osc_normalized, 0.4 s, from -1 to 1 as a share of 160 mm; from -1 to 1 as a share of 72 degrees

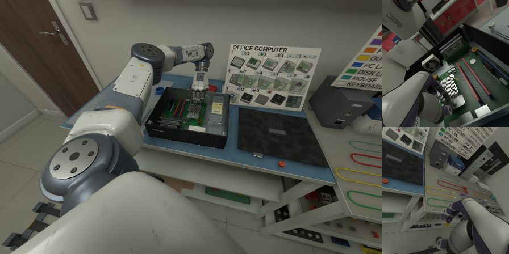R 421 -270 186, 0 0 -100, 100 0 0, 37, tips 15 20 124, 24 73 125, 6 73 125, -10 40 66, -22 39 60. L 537 451 67, 0 0 -100, 80 60 0, 5, tips 15 -32 124, 15 -60 125, 7 -44 71, -10 -40 62, -21 -40 56. Base. Head 45 48. Camera 106 56 508, 47 48 -74, 71 -70 0

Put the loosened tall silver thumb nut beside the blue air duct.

[0.000, 0.000, 0.000, 0.000, 0.000, 0.000, 0.22, 0.000, 0.000, 0.000, 0.000, 0.000, 0.000, 0.000, 0.000, 0.000, 0.000, 0.000, 0.000, 0.000, 0.000, 0.000, 0.000, -0.001, 0.001, 0.003, -0.002, 0.712, 1.00, 0.000, 0.000, 0.000, 0.000, 0.000, 0.000, 0.000, -0.001, -0.019, 0.001, -0.003, -0.018, -0.004, -0.004, -0.016, 0.000, 0.000, 0.000, 0.000, 0.000]
